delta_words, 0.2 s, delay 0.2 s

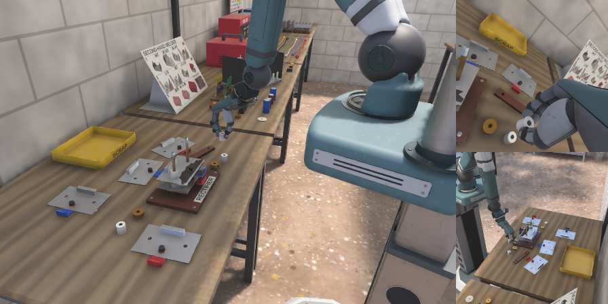R -9 440 905, 0 100 -1, -72 0 70, 14, tips 14 31 124, 24 59 125, 6 60 126. Base. Camera 552, 1 49 87, 100 -2 0

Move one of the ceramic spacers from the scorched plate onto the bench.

R right 45 down 66 away 46 cw 8 close 14t501514496i499495498m500491497 B500500500
